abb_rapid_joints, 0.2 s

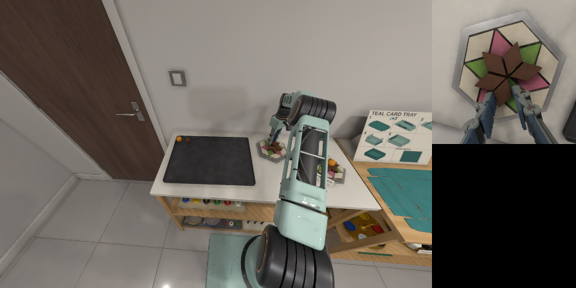R joints 18 65 6 54 -7 62 -46, 668 -182 57, 0 -1 -100, -55 84 -1, 30. Torso joints 438. Base. Camera 0 140 714, 68 4 -73, 6 -100 0
MoveAbsJ [18.3,65.0,6.1,53.8,-7.0,61.6,-45.6], vmax, fine, tool0;
g_MoveTo 30.0;
Set_torso [438.4];
Set_base [0.0,0.0,0.0];

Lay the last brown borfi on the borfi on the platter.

MoveAbsJ [17.7,62.8,6.0,55.6,-6.6,61.5,-44.1], vmax, fine, tool0;
Set_base [0.0,0.1,0.0];
